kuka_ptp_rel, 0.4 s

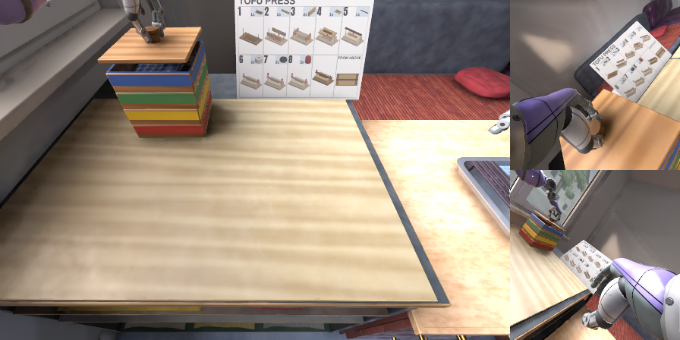R joints 133 111 -99 113 131 -32 -49, 456 -414 189, 45 22 -86, 77 38 50, 50, tips 15 15 124, 24 79 126, 6 79 125, -10 40 66. L joints 128 28 -66 42 80 -67 -10, 757 234 250, 8 -3 -100, -93 36 -9, 19, tips 15 -29 124, 24 -63 125, 6 -63 124, -11 -43 56. Torso joints 297. Base. Head 0 50. Camera 197 0 434, 64 0 -77, 0 -100 0

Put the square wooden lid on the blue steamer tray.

R: GRIP(49.8)
L: PTP_REL {A1 -0.25, A2 0.14, A3 -0.36, A4 0.66, A5 -0.68, A6 0.25, A7 0.91}
L: GRIP(4.0)
